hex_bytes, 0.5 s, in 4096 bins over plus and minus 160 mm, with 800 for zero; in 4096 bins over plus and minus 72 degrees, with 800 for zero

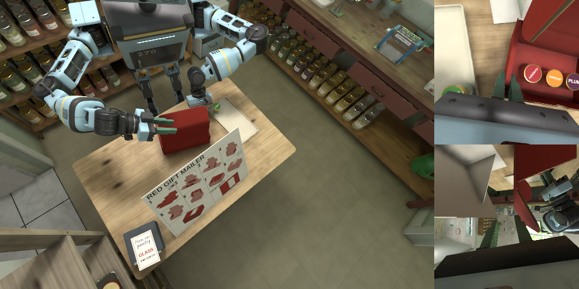R -97 677 362, 88 43 21, -34 24 91, 34. L 17 888 532, 17 87 -47, -94 1 -33, 9. Base. Camera 950, 9 91 40, 99 -10 0

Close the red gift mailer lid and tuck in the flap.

84A9CD8C67C39AB873868800800800800800800FF0800800800
